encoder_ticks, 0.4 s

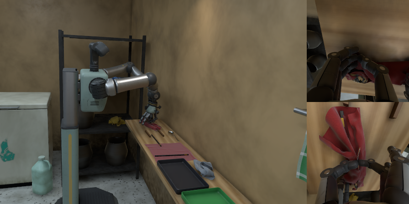R joints 103 -2 -114 77 -69 26 -25, 507 50 35, -14 0 -99, -96 -26 14, 0, tips 0 -8 127, 23 79 145, 0 8 131, -23 79 145. L joints 108 26 -125 97 -64 12 -110, 544 174 17, 0 5 -100, 2 -100 -5, 0, tips 0 7 143, 23 -6 145, 0 -7 146, -23 -6 144. Torso joints 709. Base. Camera -91 -1903 691, 29 93 -23, 96 -29 6
3218,2020,746,2928,1258,2342,1760,0,0,-8,127,23,79,145,0,8,131,-23,79,145,3280,2340,624,3154,1322,2183,799,0,0,7,143,23,-6,145,0,-7,146,-23,-6,144,709,0,0,2048

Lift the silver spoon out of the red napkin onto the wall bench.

3217,2046,755,2954,1254,2330,1787,0,0,-4,125,23,78,145,0,-2,125,-23,79,144,3277,2341,623,3154,1325,2180,799,0,0,9,144,23,-8,146,0,-6,146,-23,-8,146,708,0,0,2048
